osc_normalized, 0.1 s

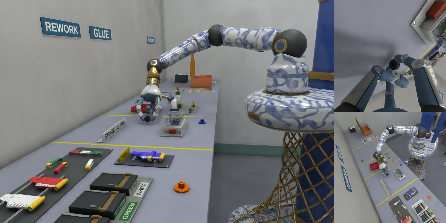R 549 -212 21, 29 53 -80, 37 71 60, 30, tips 0 29 103, 17 10 148, -19 9 148. Base. Camera 746 699 282, -28 -93 -25, -95 30 -4

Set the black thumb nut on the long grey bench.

[-0.001, -0.004, 0.008, -0.031, 0.017, 0.000, 0.78, 0.000, 0.000, 0.000, 0.000, 0.000, 0.000, 0.000, 0.000, 0.000, 0.000, 0.000, 0.000]
